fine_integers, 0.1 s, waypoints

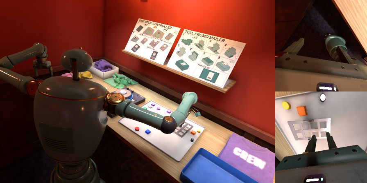R 276 -669 78, 0 1 -100, -92 40 0, 34. L 366 399 199, 0 1 -100, 0 -100 -1, 110. Base. Camera -717 -453 826, 87 10 -49, 18 -98 11
27574,-66870,7842,-17123,26259,93,3381,36630,39894,19876,-31363,-16,47,11000,0,0,0

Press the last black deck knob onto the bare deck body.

21607,-73604,7438,-15518,27282,-7,3381,36630,39893,19898,-31417,-13,6,11000,12,-4,8
